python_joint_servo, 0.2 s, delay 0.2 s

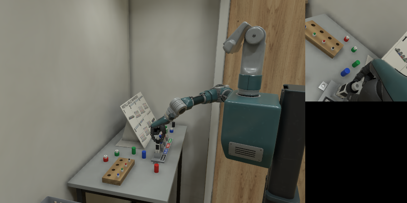R joints 79 64 -90 127 49 -62 58, 484 -149 114, 0 0 -100, 97 25 0, 12, tips 16 27 125, 17 62 126, 7 45 70, -10 42 62, -21 41 56. Torso joints 678. Base. Camera 1 799 617, 46 -85 -26, -88 -48 1
arm.servo_j([1.372, 1.117, -1.574, 2.209, 0.857, -1.079, 1.007])
arm.gripper.move(0.012)
arm.move_thumb(0.016, 0.027, 0.125)
arm.move_index(0.017, 0.062, 0.126)
arm.move_middle(0.007, 0.045, 0.070)
arm.move_ring(-0.010, 0.042, 0.062)
arm.move_little(-0.021, 0.041, 0.056)
torso.move(0.678)
base.move(0.000, 0.000, 0.000)

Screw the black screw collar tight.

arm.servo_j([1.372, 1.116, -1.574, 2.210, 0.858, -1.081, 1.008])
arm.gripper.move(0.018)
arm.move_thumb(0.017, 0.022, 0.125)
arm.move_index(0.015, 0.067, 0.125)
arm.move_middle(0.007, 0.045, 0.069)
arm.move_ring(-0.010, 0.042, 0.061)
arm.move_little(-0.021, 0.041, 0.055)
